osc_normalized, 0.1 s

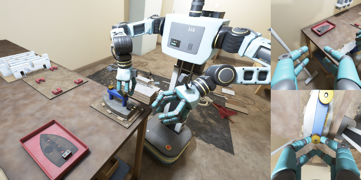R 522 -13 125, -5 11 -99, -93 -38 0, 19, tips 18 -17 130, 19 18 130, -19 5 126, -19 -6 126. L 563 200 179, 72 -39 -57, -48 -88 0, 39, tips 19 28 131, 19 -28 131, -19 -28 131, -19 28 131. Base. Camera 866 358 491, -60 -57 -57, -71 70 5

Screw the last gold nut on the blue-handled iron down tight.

[0.022, 0.000, 0.001, 0.001, 0.003, -0.329, 0.94, 0.000, -0.025, 0.021, 0.000, 0.031, 0.036, 0.000, 0.038, 0.042, 0.000, -0.039, 0.039, 0.000, 0.000, 0.000, 0.000, 0.000, 0.000, 0.30, 0.000, 0.000, 0.000, 0.000, 0.000, 0.000, 0.000, 0.000, 0.000, 0.000, 0.000, 0.000, 0.000, 0.000, 0.000]
